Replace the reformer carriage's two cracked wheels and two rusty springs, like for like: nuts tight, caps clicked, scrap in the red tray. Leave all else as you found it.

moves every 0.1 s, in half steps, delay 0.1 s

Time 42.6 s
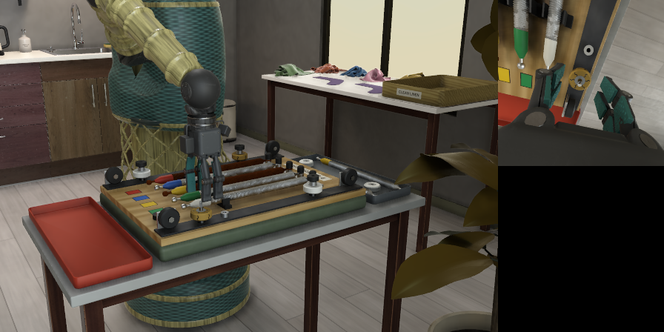C517 R472604541501600501553500415064e402491622

R500548500e509524493
R502534502e507518495
R500518502
hold
hold
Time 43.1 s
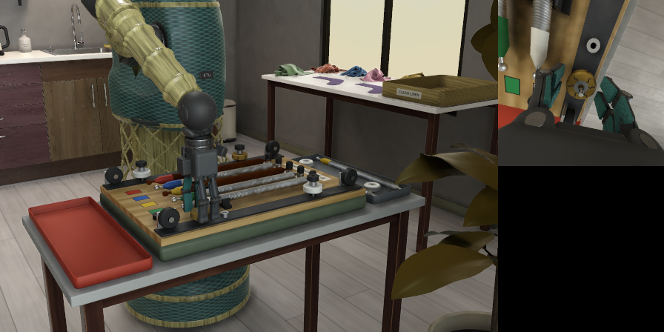C517 R471615541501600501553500415064e404497620

R502498502498500500460
R502498502498500500460
R500498500500500500460
R500498500500500500460
R502498502500500500490
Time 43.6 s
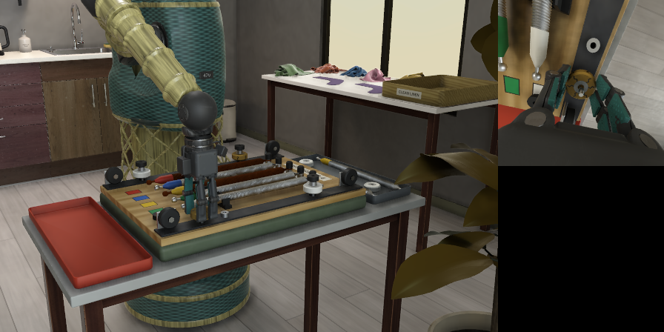C517 R471615541501600500553500415047e404496620

R502498502500500500490
R500498502500500500490
R500498500
hold
hold
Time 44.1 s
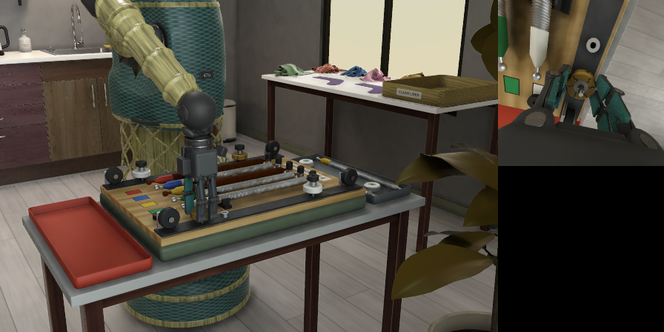C517 R471615541501600500553500415046e404496620

hold
R500478502
R500460502
R500444502
R500440502
R496436500
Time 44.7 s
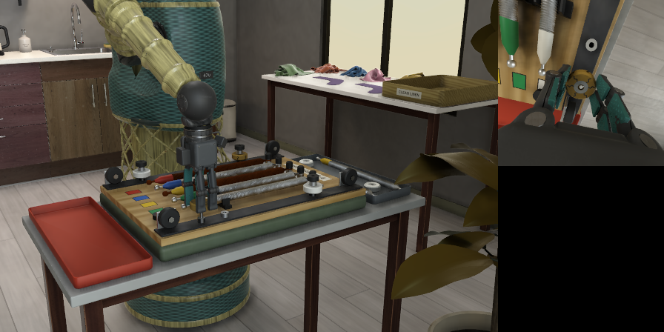C517 R471607541501600500553499415046e402492622

R488440501
R468458497
R444480495
R421494490e438496502
R405498489e427498503
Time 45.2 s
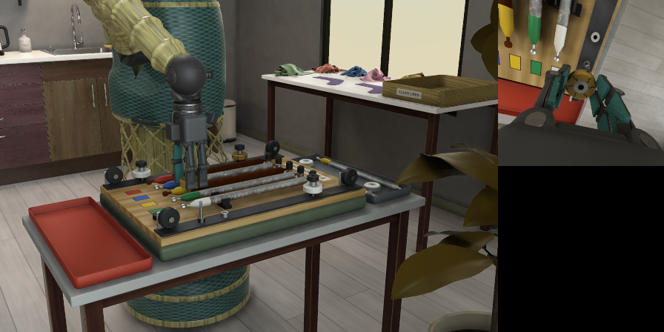C517 R464595540501600500553499415046e395485624

R399498488e425500505
R399496488e427502507
R398498490e431504507
R397498488500500502500e431504509
R401500488
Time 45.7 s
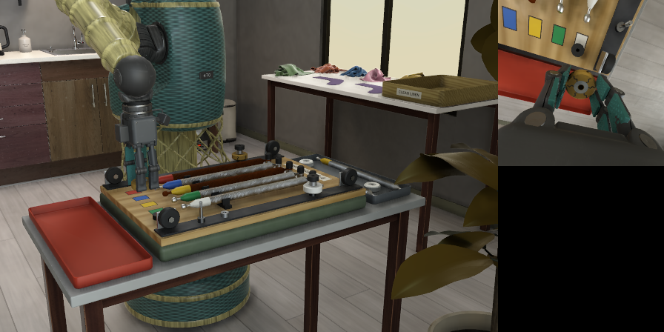C517 R436595536501600500553499415046e374485626

R404504491
R416520492
R434540494
R462568496
R484588498
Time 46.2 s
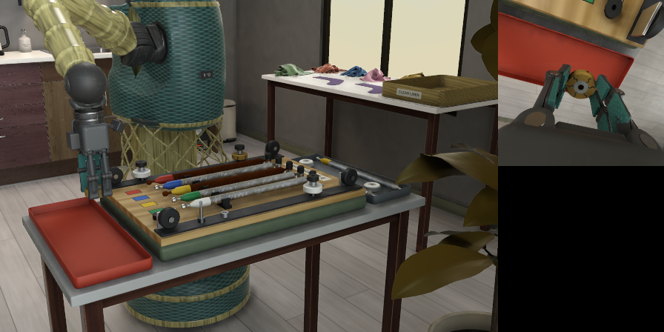C517 R412600534501600500553500415046e360489628

R498596500e512550479
R502594500
R502580502
R502560502
R502542502
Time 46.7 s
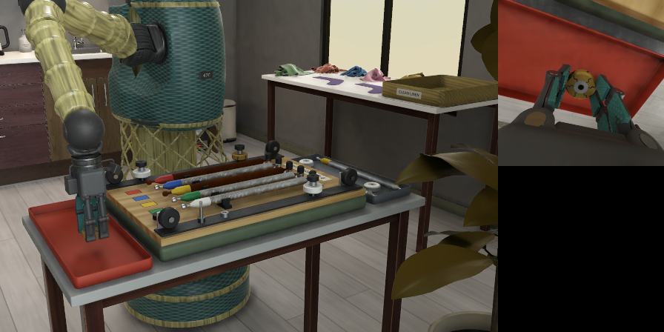C517 R410625533500600500553500415046e363501623

R502528502
R502512502
R502502502
hold
hold
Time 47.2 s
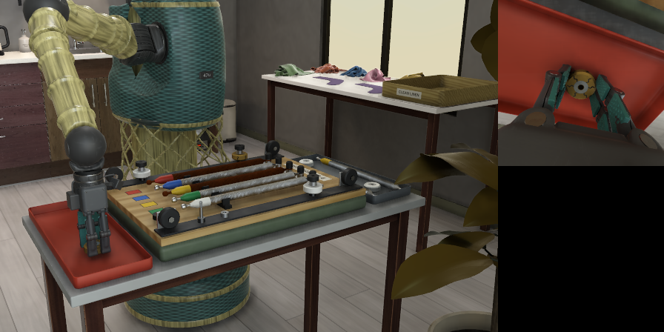C517 R410632533500600500553500415046e365505621

R500498502500500500514
hold
hold
R502498500
R502488500
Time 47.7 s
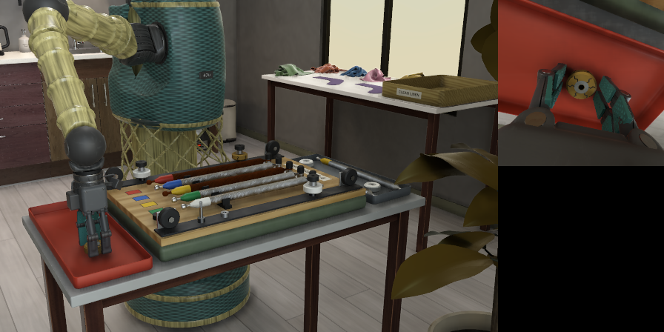C517 R410632533500600500553500415060e365505621

R502468500
R500440502
R500412502
R502398502e474454522
R504394502
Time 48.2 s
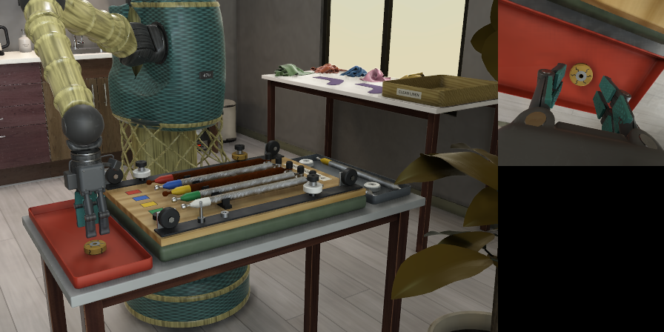C517 R410617533501600499553499416061e362498624

R515406510502500500504
R538424522
R561452536
R582476546500500502500
R593492553e540474502
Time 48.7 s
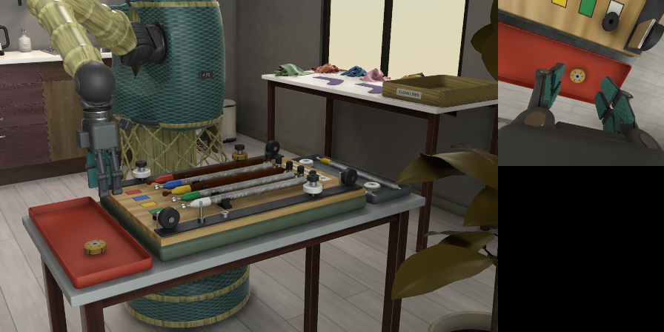C517 R420598539501600500553500415065e361486629

R597498554
R593500553
R595500556
R597498556
R599496556e556482501
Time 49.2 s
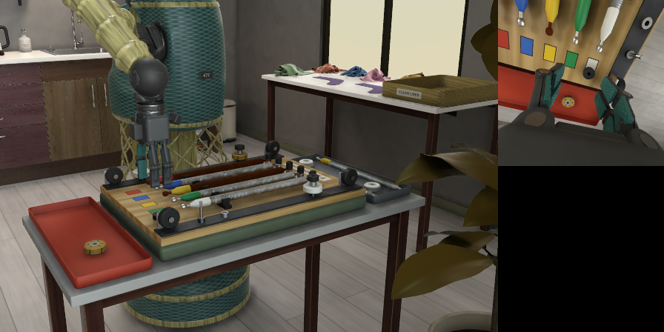C517 R446598553500600500553500415065e375478629

R597498556e556484501
R595500555e560484504
R595498555e564486504
R595498555
R597498554
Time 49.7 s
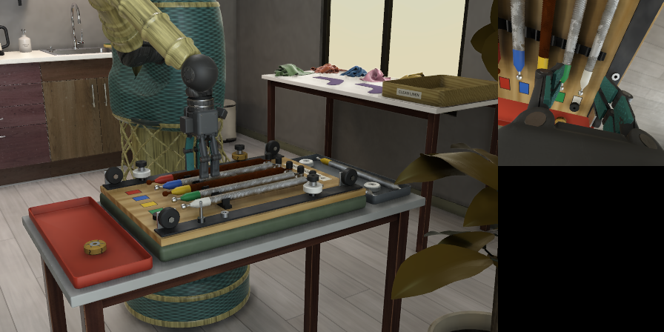C517 R473597569500600500553500415065e392473630

R597498554
R595498554
R595500555e567496511
R597498556e569498513
R597498554e573498515
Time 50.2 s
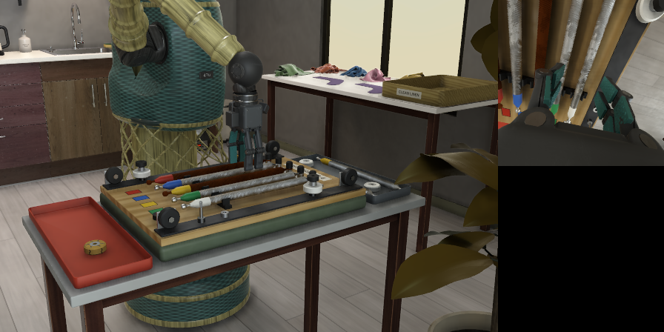C517 R500597584500600500553500415065e413470633

R595500553e573502517
R595500555e572504519
R595498555e572504521
R595498553e572506521
R597500554e574510523
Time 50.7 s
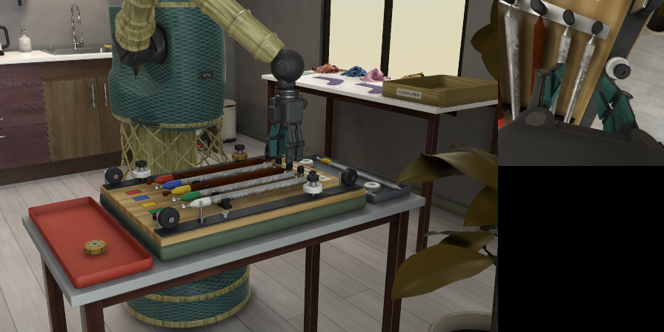C517 R526597599500600500553500415065e434471638

R595500553e574512527
R595500555e572514529
R595498553e572518529
R597498554e571520531
R597500556e571524533
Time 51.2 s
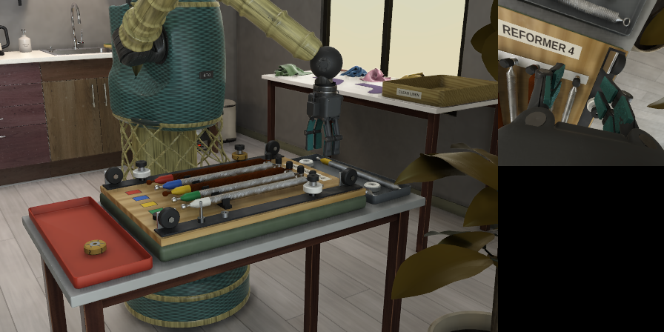C517 R553597614500600501554501416064e455475646

R595500553e571526535
R595500553e571530537
R595500553e569532539
R593502553e569536539
R582514546e563540536
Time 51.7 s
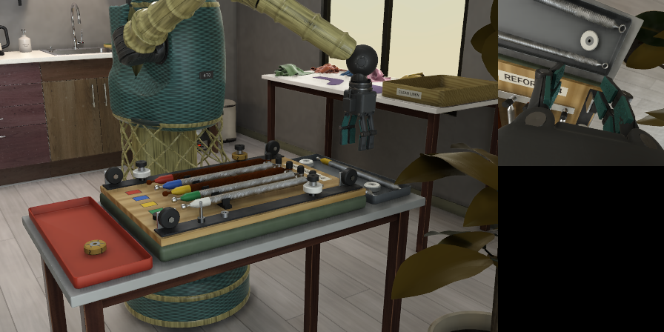C517 R579597629500600501554501416065e475483656

R569538539498500498500e556550528
R546564527
R521584512
R504580502
R498562500
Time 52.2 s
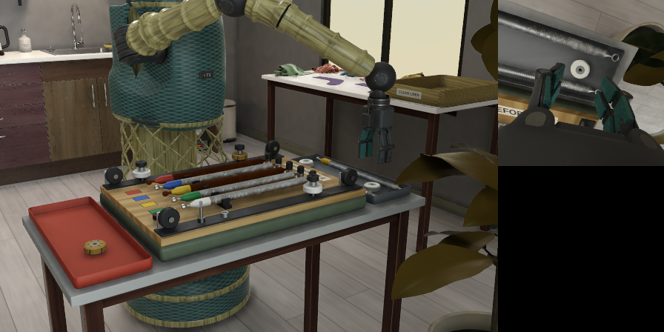C517 R593612636500600500554500416065e489497662

R498536500
R500516500
hold
hold
hold
hold
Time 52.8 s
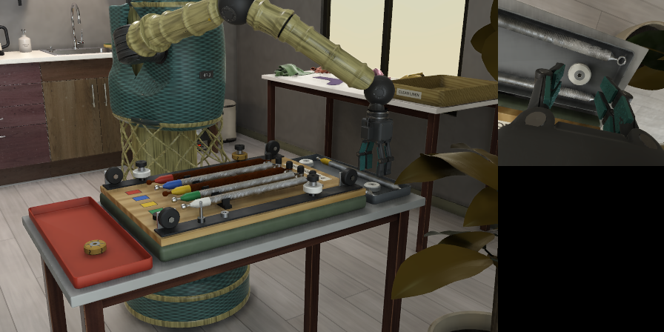C517 R593619636501600500554500416065e491503662

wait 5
R498516502
R498532504500500502500
R498544504
R500546500
R500540500
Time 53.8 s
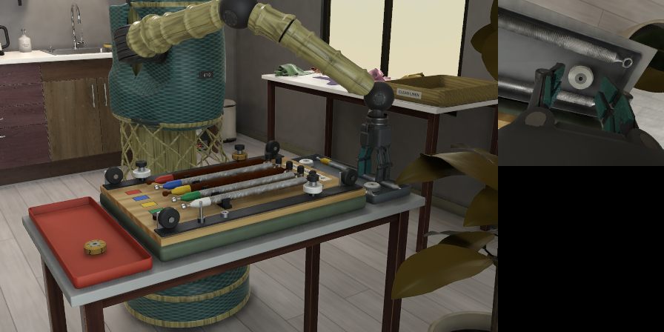C517 R592625636500600500554500416064e492506662

R498532500
R500516500
R500504502
hold
hold
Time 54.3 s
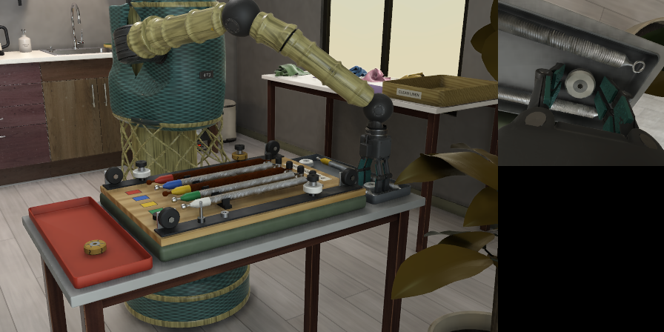C517 R592632636500600500553500416065e493511662

hold
R500500500500500500460
R500500500500500500460
R500498500500500500460
R500498500500500500460
R500500500500500500490
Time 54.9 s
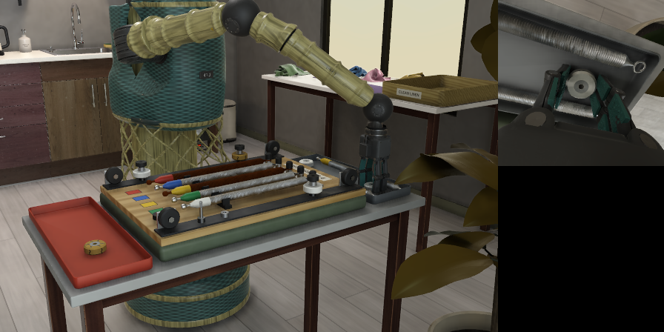C517 R592632636500600500554500416048e493511662

R500500500500500500490
R500500502500500500490
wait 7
R500500500
hold
hold
R500480500
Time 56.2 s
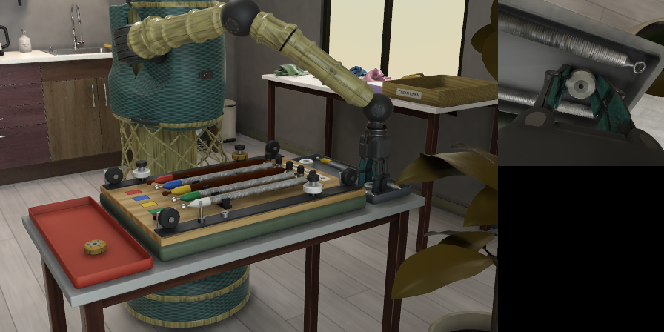C517 R592632636500600500554500416048e493511662

R500456500e488474495
R500426498
R500408498
R500398500
R496400500
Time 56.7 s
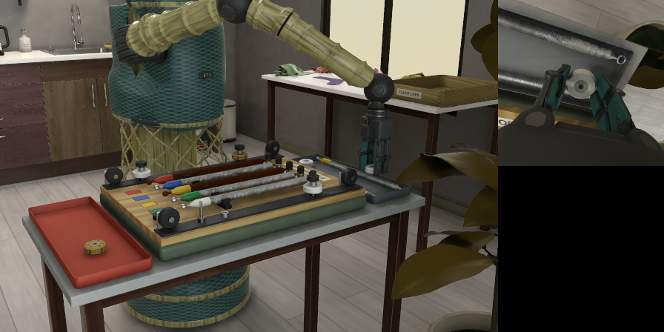C517 R592615636500600500554500416048e490501662

R483410486
R466428473
R446458457
R429484445e442472458
R420496438
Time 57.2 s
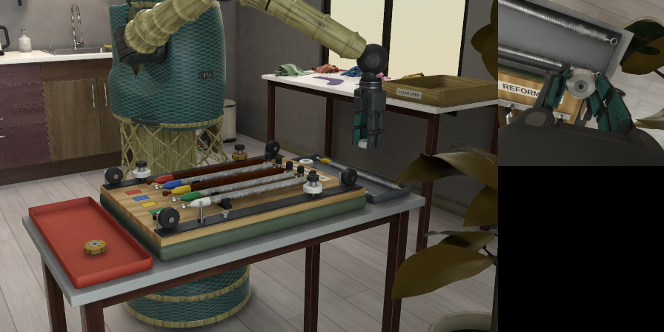C517 R583597629500600500554500416048e481486660

R418498434
R416498434
R418498436
R416498434
R416500434e433492461
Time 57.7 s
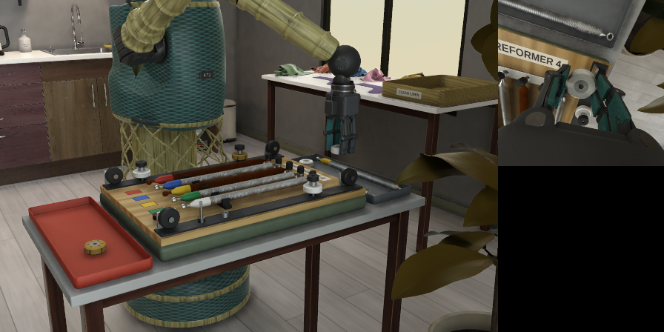C517 R560596611500600500554500416048e463480649

R416498434
R416498436
R418498436
R416498436
R416498434
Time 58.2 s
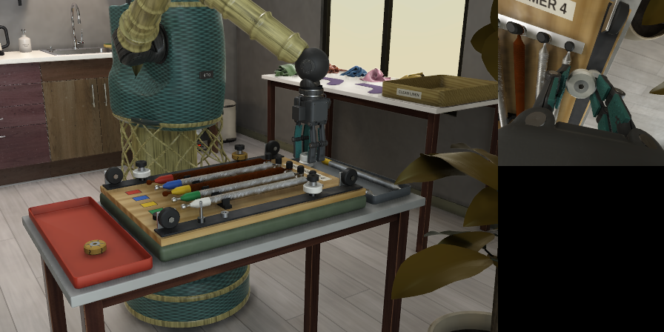C517 R537596593500600500554500416048e445478639

R418498434e434506472
R418498436
R416500436
R416498436
R418498436
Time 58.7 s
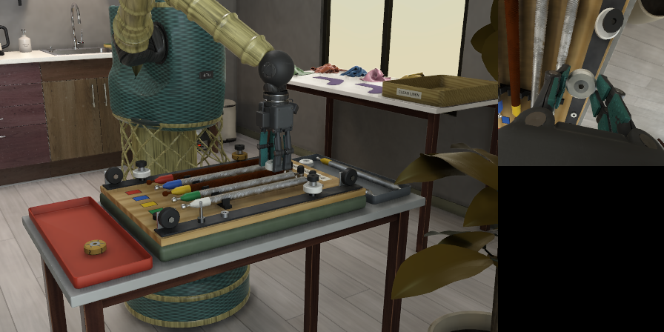C517 R513596574500600500554500416048e428478632

R418500434
R416500434e442518480
R416498436e442520480
R416498436
R422498438
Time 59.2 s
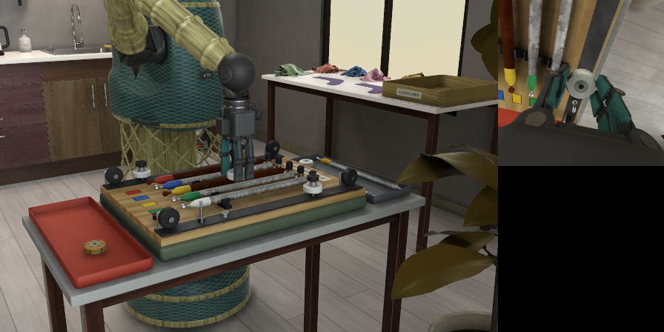C517 R490596556500600500554500416048e411482627

R423500440
R433508447
R448518459
R470528477
R489532491
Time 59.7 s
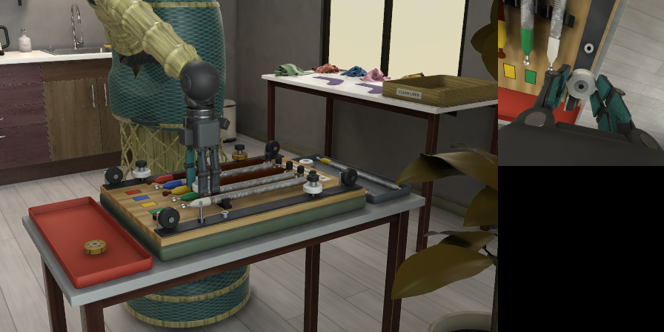C517 R472599541500600500554500416048e401488623

R498522500
R500506502500500500500
hold
hold
hold
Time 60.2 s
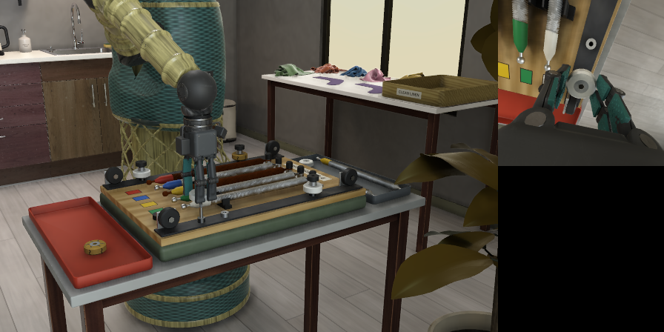C517 R471603541500600500554500416048e401491622

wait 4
R502496502
hold
hold
hold
R502498500
R504500500
R504504500
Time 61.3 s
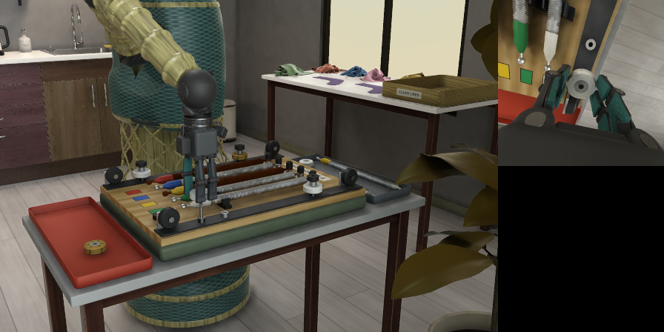C517 R471603541500600500554500416048e402491622

R502506500
R500508502
R500508502
R502510502e496510496
R502512500
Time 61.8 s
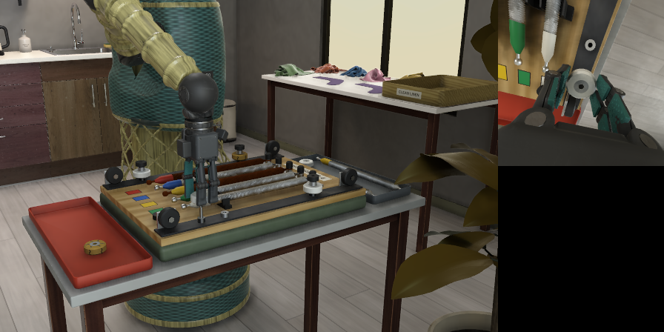C517 R471605541500600500554500416048e402492622

R500500500
R500500500
hold
hold
hold
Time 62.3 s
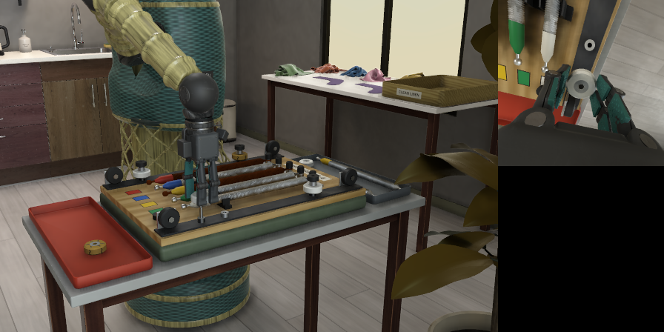C517 R472605541500600500554500416048e402492622

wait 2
R502502502
R502504504
R502504502
R498504498
R496504498
R496504502
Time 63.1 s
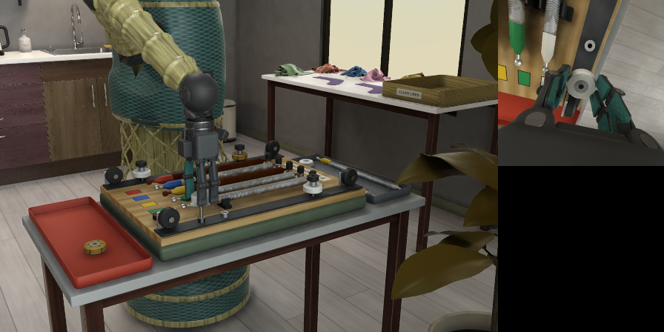C517 R472605541500600500554500416048e402492622

R500504502
R504504500
R504508498
R502512500
R500516502
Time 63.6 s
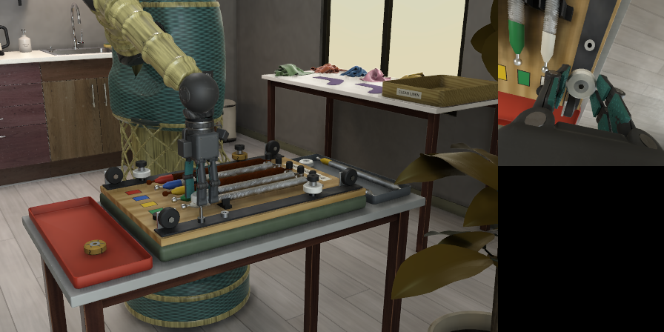C517 R472605541500600500553500416048e402492622

R500520502
R500502500
hold
hold
hold
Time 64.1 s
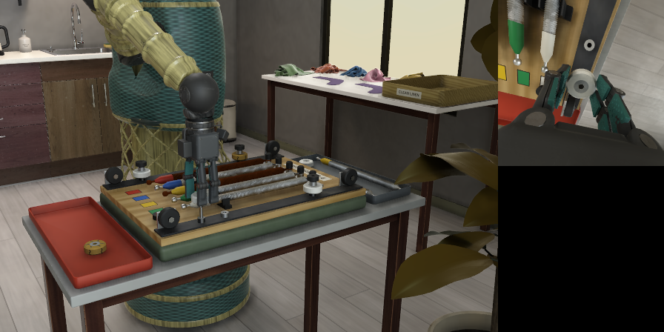C517 R472605540500600500554500416048e402492622

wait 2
R500502502
hold
R500504502
hold
R500504500
hold
R498504502
hold
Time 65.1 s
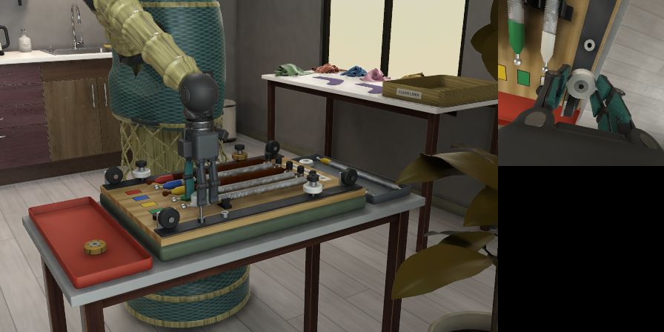C517 R472605541500600500554500416048e402492622

R502504502
hold
hold
R504504500
R506504499
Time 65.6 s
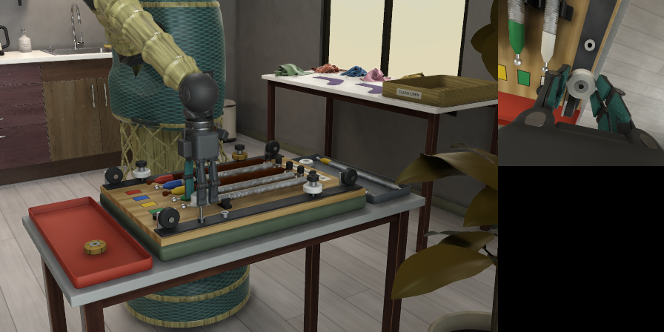C517 R472605541500600500553500415048e402492622

R504504498
R502502498
R498502498
R496504496
R496504498
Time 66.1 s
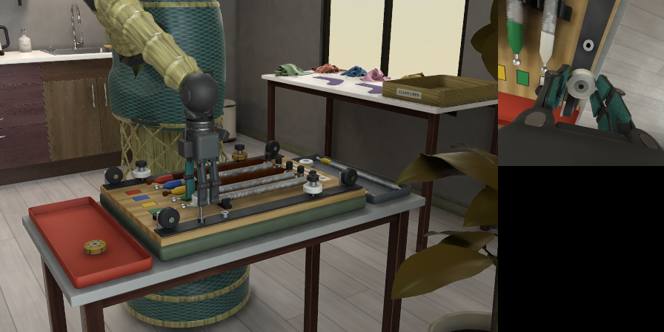C517 R472605540500600500554500416048e403492622

R496502502
R496502504
R496504504
R496504504
R500504504
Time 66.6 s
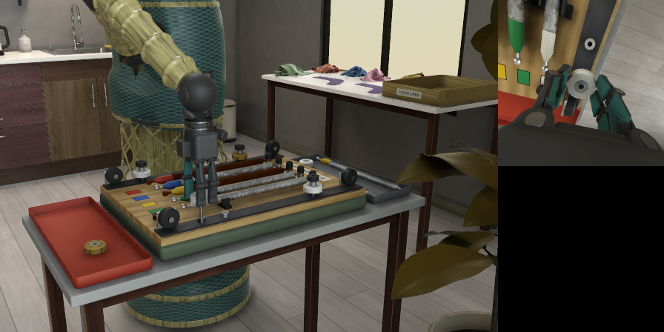C517 R471605540500600500554500416048e402492622

hold
hold
R502500502
R500502500
R500504500
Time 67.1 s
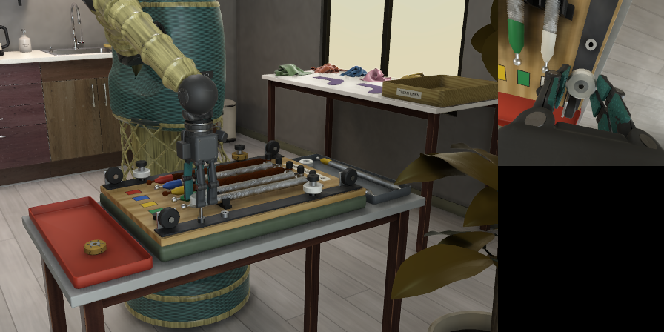C517 R471606541500600500554500416048e402492622

R500504500
R502504502
R502502502
R500502502
R500504502
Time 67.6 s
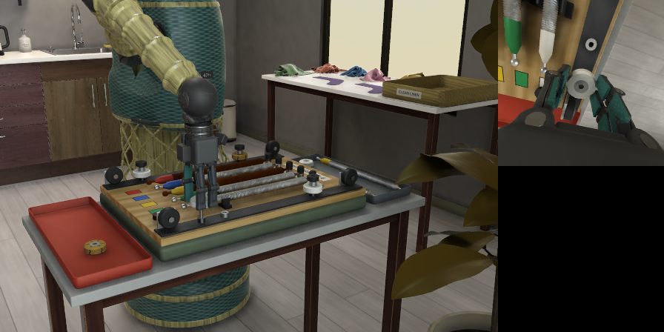C517 R471607541500600500554500416048e402493622

R500504502
R502504500
R502504500
R500504502
R500504502
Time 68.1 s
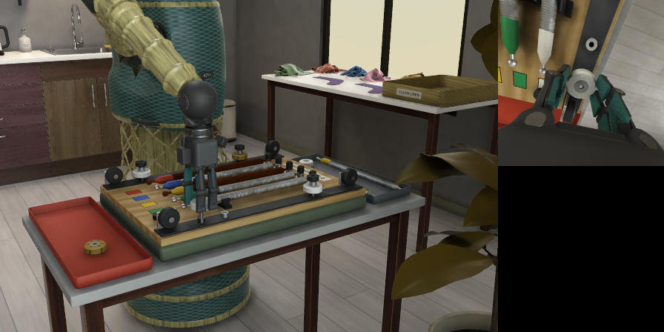C517 R471609541500600500554500416048e403494621

R500504502
R502504500
R502504500502500500500
R500504502
R500504502
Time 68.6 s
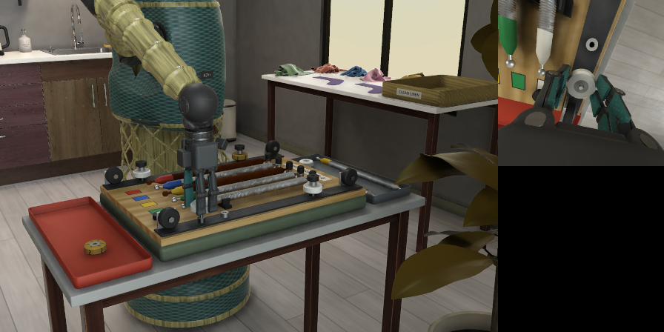C517 R471610541500600501553501416048e403495621

R500502502
R500502500
R502504500
R502504502
R500504502
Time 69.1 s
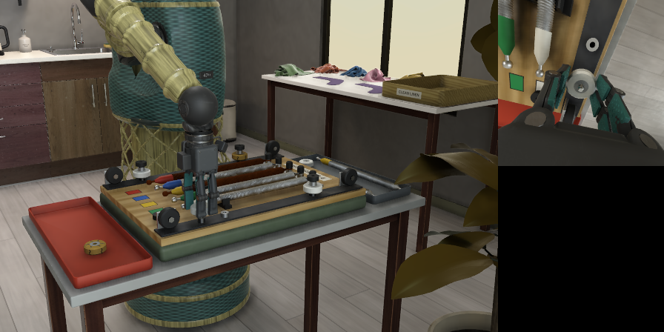C517 R471612541500600501553501416048e403496621

R500502502
R502502500
R502504500
R500504502
R500504502
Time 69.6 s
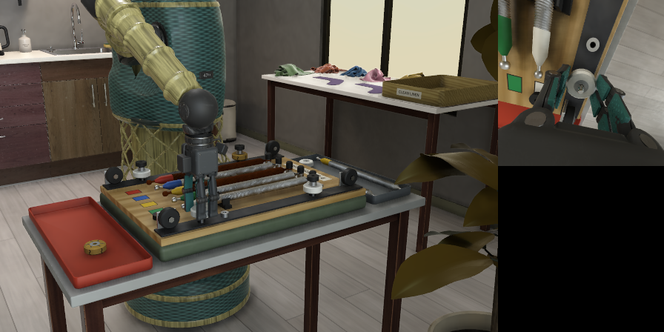C517 R471613541500600501554501416048e404497620

R500504502
R502504500
R502504500
R500504502
R500504502500500498500
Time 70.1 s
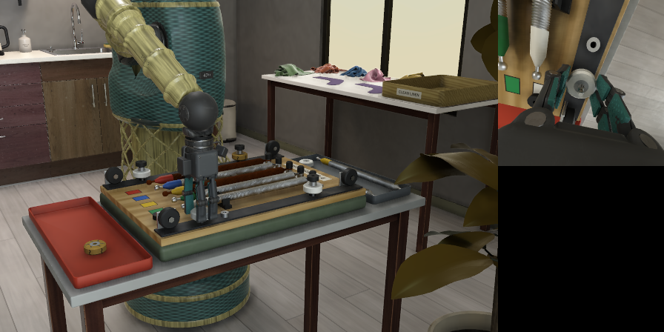C517 R471615541500600501553501416048e404497620

R500506502
hold
R500508502
R500506502
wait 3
R500500500500500500500
hold
hold
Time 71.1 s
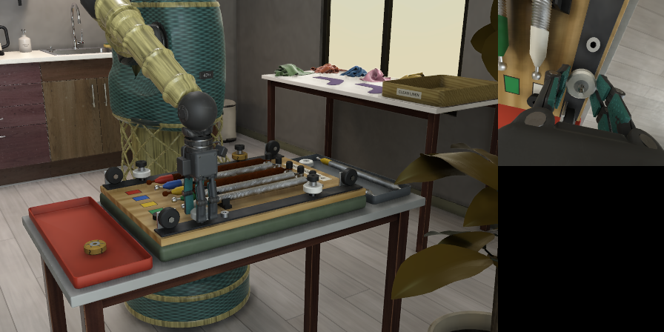C517 R471615541500600501554500416048e403497620

hold
hold
R502500502500500500514
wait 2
R500498500
R500490500
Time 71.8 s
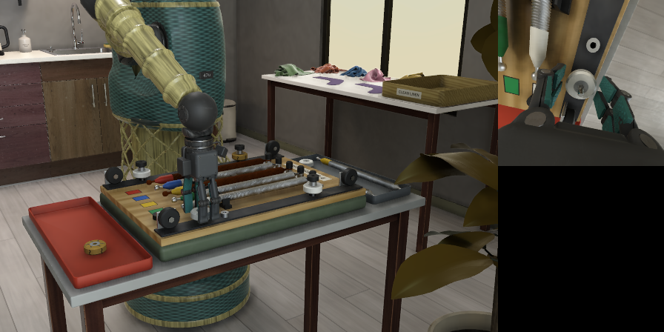C517 R471615541501600501554500416062e403497620

R500472500
R502452502500500500473
R507440507
R521444514
R542466526
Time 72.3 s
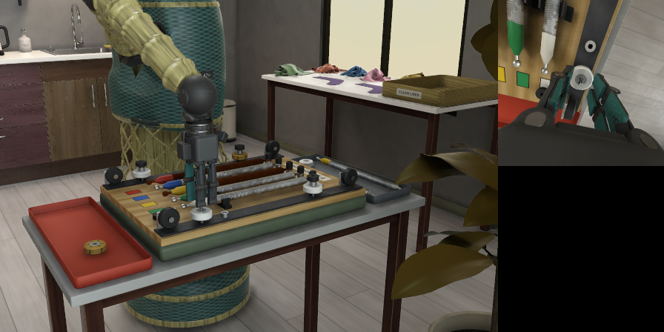C517 R472604541501600501553500415034e402492622

R559488536500500502500
R564498540498500502500
R555502536
R536514524e520506500
R519522512
